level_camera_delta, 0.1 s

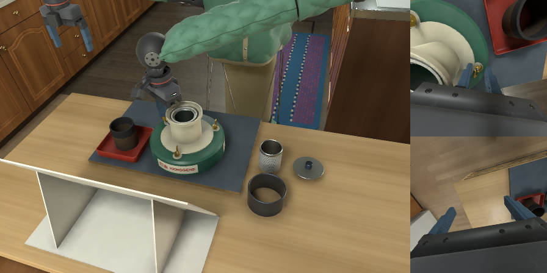R -439 439 917, 0 100 0, 94 0 -34, 110. L -146 575 706, 0 100 0, -67 0 75, 29. Camera 663, -4 68 73, 100 6 0

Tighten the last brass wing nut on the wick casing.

R500500500500500500500 L491493497500500500500
